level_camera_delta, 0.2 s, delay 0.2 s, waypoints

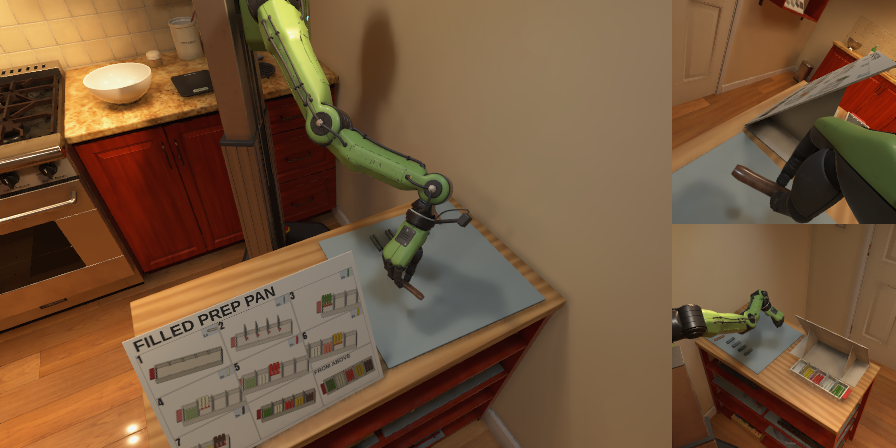R 145 716 552, 6 100 -7, -77 0 -64, 1, tips 15 35 124, 16 58 125, 7 45 64, -10 42 58. Base. Camera 830, -1 69 72, 100 1 0

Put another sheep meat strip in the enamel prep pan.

R500493500500501501499t501506498i501493498m500500500r500499501 B500500500
